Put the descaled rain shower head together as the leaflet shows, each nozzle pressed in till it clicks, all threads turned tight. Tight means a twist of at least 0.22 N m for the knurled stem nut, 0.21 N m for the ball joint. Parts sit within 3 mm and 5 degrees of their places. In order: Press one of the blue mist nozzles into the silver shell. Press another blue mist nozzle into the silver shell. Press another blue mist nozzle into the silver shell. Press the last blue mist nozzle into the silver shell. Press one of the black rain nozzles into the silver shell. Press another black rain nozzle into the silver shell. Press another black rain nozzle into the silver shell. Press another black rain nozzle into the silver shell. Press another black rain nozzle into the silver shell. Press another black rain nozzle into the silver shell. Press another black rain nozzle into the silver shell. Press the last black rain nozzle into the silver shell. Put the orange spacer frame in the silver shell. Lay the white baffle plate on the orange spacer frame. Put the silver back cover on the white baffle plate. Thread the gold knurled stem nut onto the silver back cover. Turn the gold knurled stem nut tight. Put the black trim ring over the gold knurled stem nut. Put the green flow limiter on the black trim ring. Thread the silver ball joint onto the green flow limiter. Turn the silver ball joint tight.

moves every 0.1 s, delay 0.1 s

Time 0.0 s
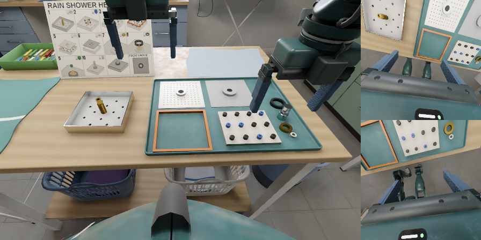C547 R552560307500600500600500503110e618517274 L481549339500600499600500503110e421505294 E498547

hold
B500502502
B502506507
B503513514
B505519520
B505525526
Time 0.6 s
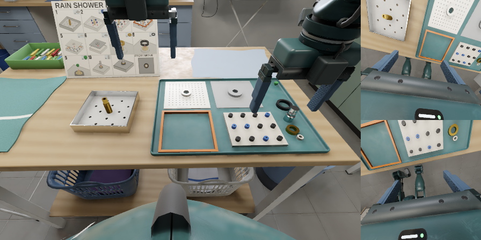C547 R552561307500600500600500503110e619517273 L481549339500600499600500503110e423505295 E498547

B506529531
B507533536
B508536538
B508537539
B508537539
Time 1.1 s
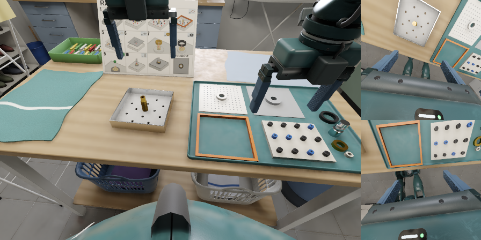C547 R552560307500600500600500503110e620517272 L481549339500600499600500503110e424505295 E498547

B507535538
B507532535
B506529531
B505524526
B504519521
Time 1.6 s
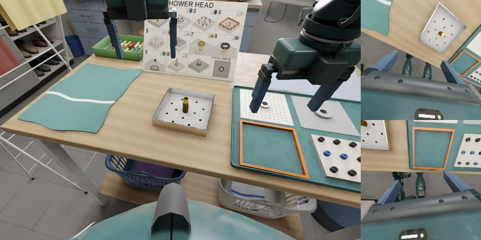C547 R552560307500600500600500503110e620517273 L481549339500600499600500503110e424505295 E498547

B503512514
hold
hold
hold
hold
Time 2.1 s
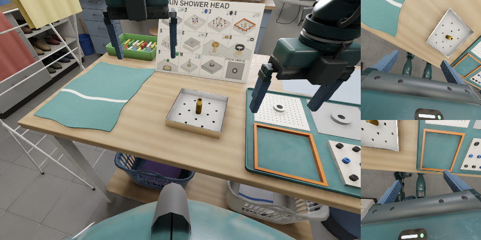C547 R552560307500600500600500503110e617517275 L481549339500600499600500503110e421505294 E498547

hold
hold
hold
E499500
E486495
E459486
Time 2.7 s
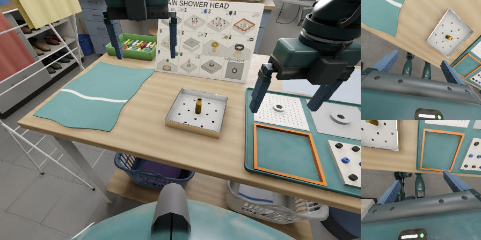C547 R552560308500600500600500503110e618517275 L481549339500600499600500503110e421505294 E498547

E426476
E401468
E394465
E408470
E440480
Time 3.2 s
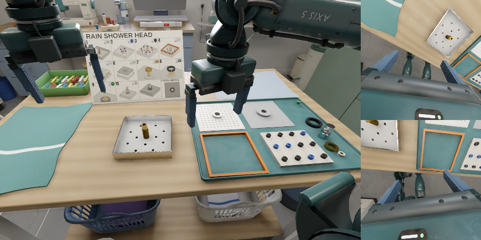C539 R515564320500600500591500542110e588521316 L437552321500600499590500543110e400509256 E474539

hold
hold
hold
hold
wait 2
R505502503500503500460 L492500494
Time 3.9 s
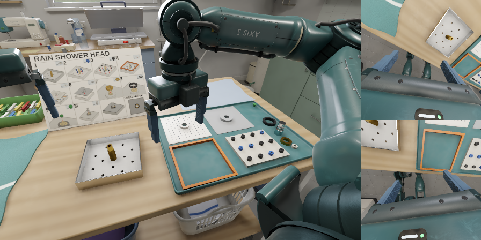C536 R500565321500600500583500556110e573522328 L423553310500600500583500556110e396510240 E465536

R511505506500507500460 L483500487
R519509510500512500460 L472500478
R525511514500515500460 L464500472
R529512516500517500460 L459500468
R530513516500518500460 L457500467e479505463
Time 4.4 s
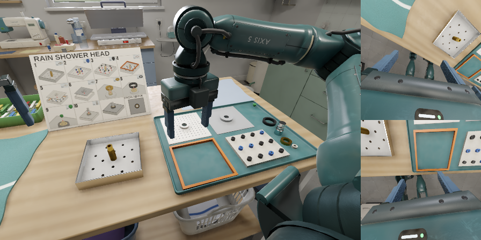C536 R507569325500600500591500542078e580526326 L412554302500600500583500556110e389512231 E465536

R530513516500519499460 L458500468e483504464
R531513517501519499466 L460500470
R530513517501518500500 L467500475
R531514517500518500500 L474500480
R531514517500519500500 L483500486
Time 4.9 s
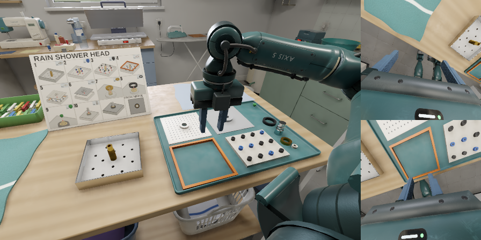C536 R523575333500600500599500511033e594535318 L392553286500600500583500556110e380515214 E465536

R531513517500519499500 L489500491
R531513517500519499500 L494500496
R530513516500518500500
R529513516501518500500 L500500500
R527513515501518500500
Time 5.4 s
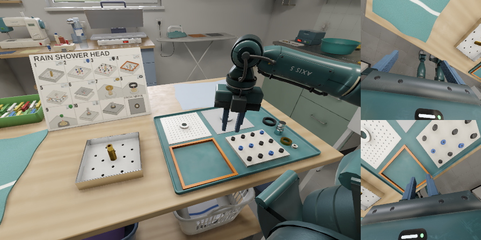C536 R538582342500600499597500477026e603542309 L386553282500600500583500556110e378516209 E465536

R523512512500518500500
R519511510500516500500
R517511509500511499500
R514512508500506499500
R510511506
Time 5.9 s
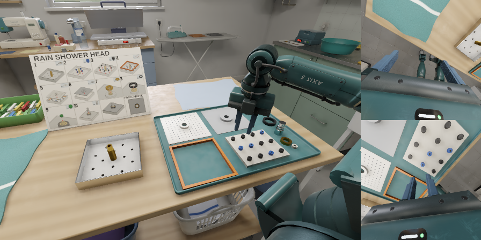C536 R550589348500600500587500451026e608546303 L386553282500600500583500556110e378516209 E465536

R506510503
hold
hold
hold
hold
R500500500
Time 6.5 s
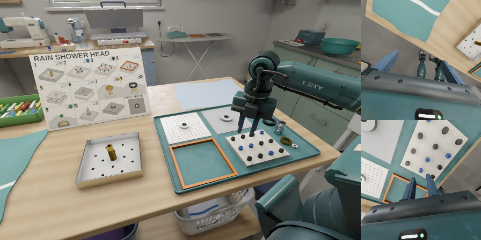C536 R553592349500600500586499449026e609546302 L386553282500600500583500556110e378516209 E465536

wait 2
R500508500
R500516500
R499525499501500500500
R499529498
R500528498
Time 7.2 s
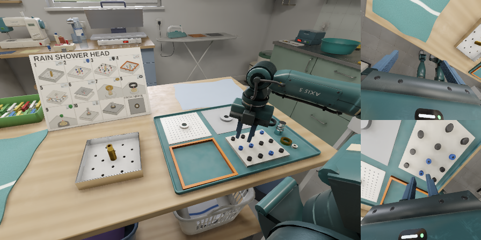C536 R553600349501600500586500449026e609546302 L386553282500600500583500556110e378516209 E465536

R500523499
R499517500
R499511500
R500505500
hold
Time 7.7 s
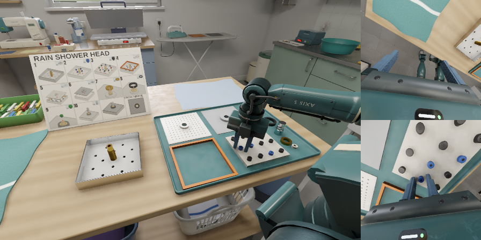C536 R553609349500600501586500449026e609546301 L386553282500600500583500556110e378516209 E465536

hold
R500499500500500500474
hold
hold
hold
R500499500
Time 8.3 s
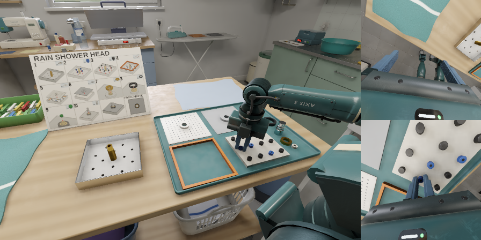C536 R553609349500600501586500449014e609546301 L386553282500600500583500556110e378516209 E465536

R500491500e500503498
R499480500e501503498
R495466500
R488458499
R474462499
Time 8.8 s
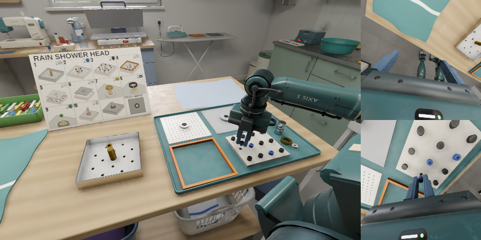C536 R552601349500600501586500449013e609547301 L386553282500600500583500556110e378516209 E465536

R459472499499499500500
R449485499e470480533
R445494499500499501500
R444499499500498501500
R444501498
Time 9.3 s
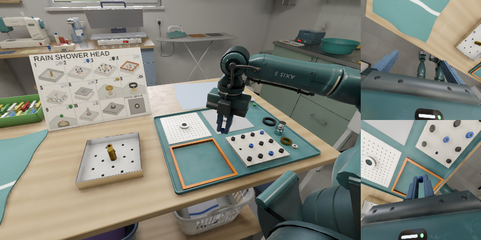C536 R531589349500600500586500450013e598539316 L386553282500600500583500556110e378516209 E465536

R443501499
R443501498500499501500e454485525
R444501498500498501500e454486521
R444500498e452489518
R444500498500499501500e449492515
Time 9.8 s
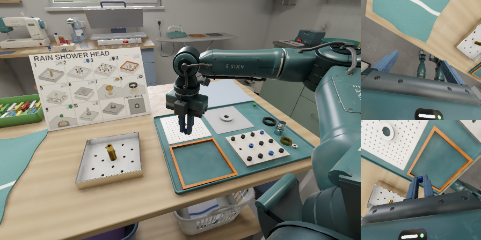C536 R503589348500600500588500452013e574531330 L386553282500600500583500556110e378516209 E465536

R445500499500499501500
R445500498500498501500
R445501498
R444500498
R446501498500499500500
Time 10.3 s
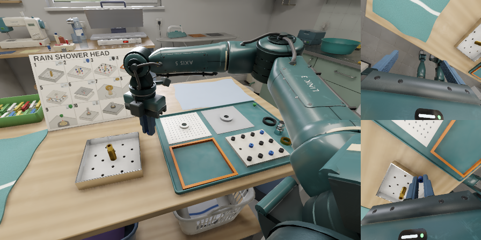C536 R474589348500600500589500454013e546529336 L386553282500600500583500556110e378516209 E465536

R448501498500498500500
R452502499
R460504499500499501500
R469507499
R481508500
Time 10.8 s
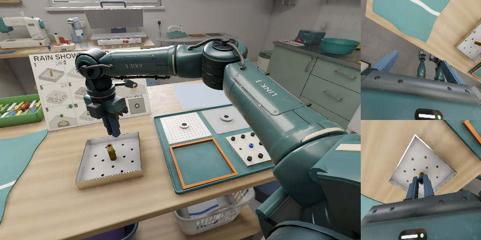C536 R448590348500600500590499456013e520531332 L386553282500600500583500556110e378516209 E465536

R491508501
R497505501
hold
hold
hold
hold
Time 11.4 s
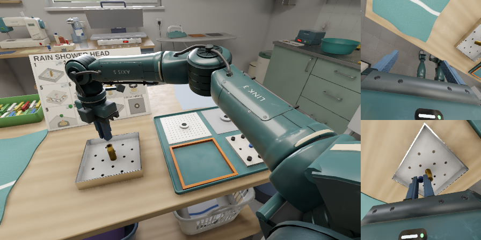C536 R442593348500600500590500456013e514533331 L386553282500600500583500556110e378516209 E465536

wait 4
R503506505
R505513509501500499500
R504521507
R501524502
R500520500
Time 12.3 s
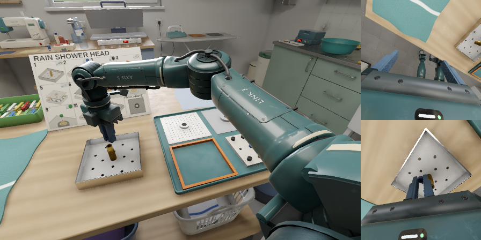C536 R444599350501600501590500456013e515535331 L386553282500600500583500556110e378516209 E465536

R500513500
R500505500
hold
hold
R500500500
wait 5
R500506499
R500512499e498503500
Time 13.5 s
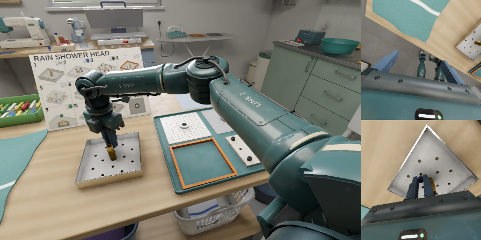C536 R444603350501600501590500456013e515538331 L386553282500600500583500556110e378516209 E465536

R500514499e499502499
R500511500e499504500
R500510500e499505500
R500511499
R501512499
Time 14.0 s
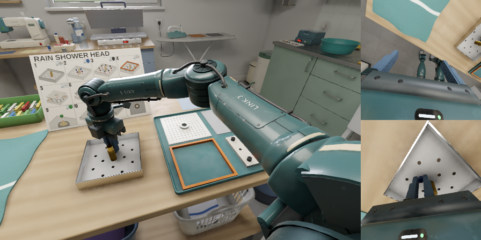C536 R444609350501600501590500456013e514540331 L386553282500600500583500556110e378516209 E465536

R501513499500500500500
R501512499
hold
R500504499
R500499499
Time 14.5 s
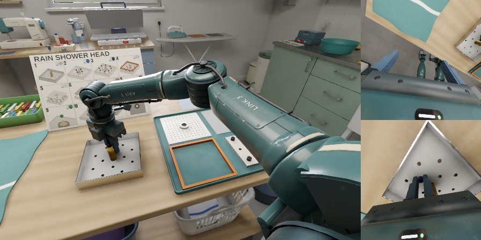C536 R444610350500600502590501456013e514541332 L386553282500600500583500556110e378516210 E465536

R500498499
hold
R499498500
hold
hold
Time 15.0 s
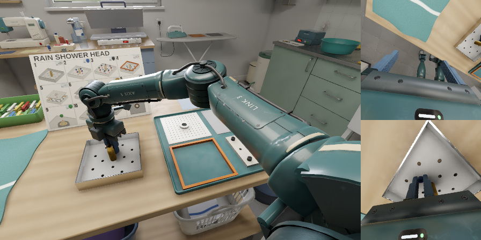C536 R444610350501600501590500456013e514541331 L386553282500600500583500556110e378516209 E465536

R500498500
R500500500
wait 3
R500500500500500500510
R500500500500500500509
hold
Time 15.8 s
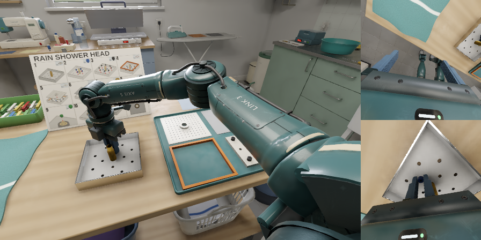C536 R444610350500600501590500456019e514541331 L386553282500600500583500556110e378516209 E465536

hold
R500499500
R501492500
R501481500500500500503
R507469501
R515460501
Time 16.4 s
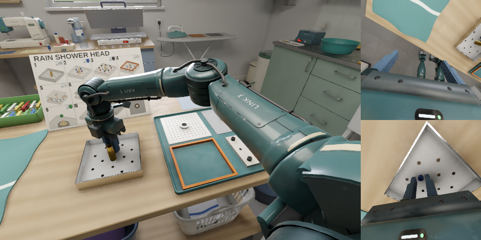C536 R444607350500600501590500456025e514539331 L386553282500600500583500556110e378516209 E465536

R530465501
R543476502
R552489503500501500500
R554496503
R556499502500502499500
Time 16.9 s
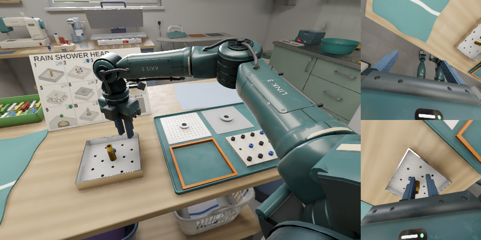C536 R460592350500600501590501456025e533531335 L386553282500600500583500556110e378516209 E465536

R556500502e554496498
R556500502
R556501502499501500500
R556500503
R555500503500502499500
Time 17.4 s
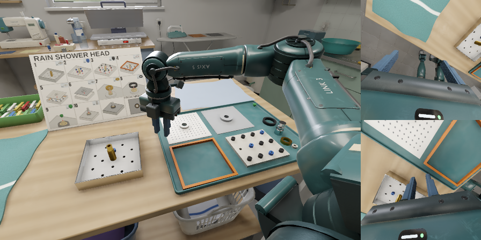C536 R489592350500600501589501454025e561530334 L386553282500600500583500556110e378516209 E465536

R556500502
R556500502500501499500
R556500502
R555500502500501500500
R556500502500502499500
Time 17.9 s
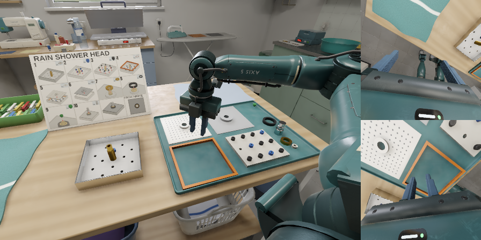C536 R518592351500600501588501452025e587536324 L386553282500600500583500556110e378516209 E465536

R556499502
R555499502500501499500
R556500501500501500500
R553505501500502500500
R548511501
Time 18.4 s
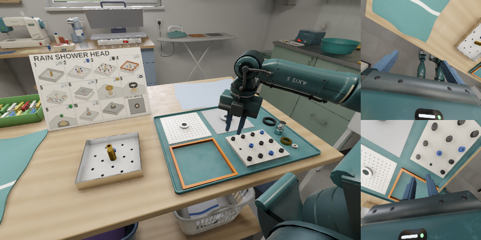C536 R547592351499600501587501450025e606544306 L386553282500600500583500556110e378516209 E465536

R535518502e512513478
R523522501
R511520501500500499500
R505515500
R500508500
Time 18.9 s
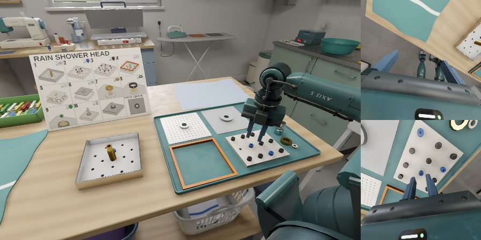C536 R563601352499600501586501449025e612550296 L386553282500600500583500556110e378516209 E465536

hold
hold
hold
hold
R500508500
R499516500
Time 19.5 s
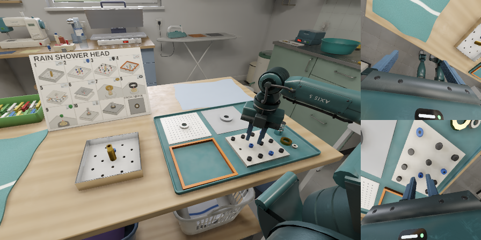C536 R563603352500600501586500449025e612550296 L386553282500600500583500556110e378516209 E465536

R499517500499500500500
R500512500
R500506500
hold
R500500500
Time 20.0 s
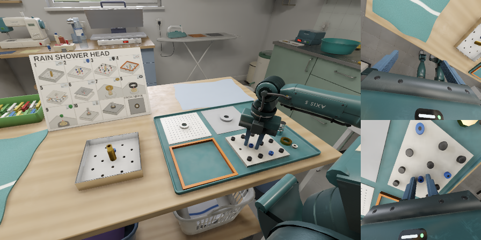C536 R562609352500600500586500449025e612549297 L386553282500600500583500556110e378516209 E465536

R500500500500500500475
hold
hold
hold
R500499500
R500490500
